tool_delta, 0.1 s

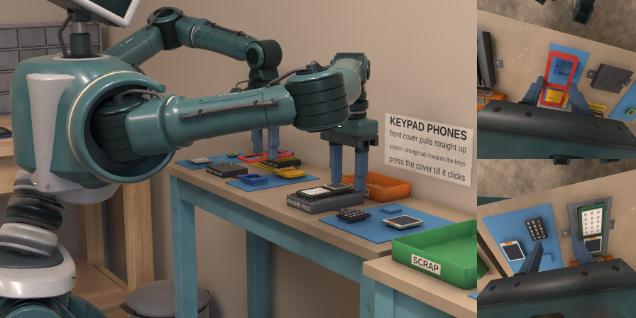R 198 374 1447, -1 100 0, -55 0 83, 55. L 51 366 1680, 0 100 0, -52 0 85, 49. Base. Camera 440, 0 22 98, 100 2 0

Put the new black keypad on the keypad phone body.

R517468512500500499500 L500500500500500500493
